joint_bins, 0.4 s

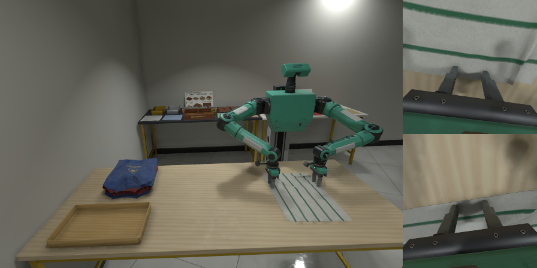R joints 85 44 -111 101 -98 67 145, 566 -233 14, 0 0 -100, -100 -8 0, 47. L joints 74 24 -97 97 73 -79 -11, 547 53 14, 1 1 -100, -100 -7 -1, 46. Torso joints 643. Base. Camera 1747 -588 797, -94 -6 -35, -5 100 -3

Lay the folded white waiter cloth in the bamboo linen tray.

128 128 128 127 128 128 129 85 128 128 128 127 129 128 127 84 128 128 128 128
